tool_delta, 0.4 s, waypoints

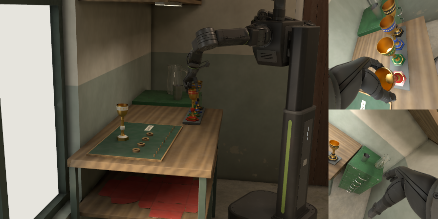R 548 210 2859, 0 100 0, -90 0 44, 81, tips 13 -10 103, 18 89 104, 3 90 105, -11 90 102, -24 88 86. L 171 452 2343, 18 94 -30, 47 -35 -81, 64, tips 13 -1 105, 20 -78 105, 5 -78 106, -8 -34 55, -18 -32 50. Base. Camera 1394, 0 23 97, 100 -1 0

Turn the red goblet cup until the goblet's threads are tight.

R499500500500500500500t500500500 L502497499501546377491t500495500i500505500m500504500r500500500l500500500 B500500500
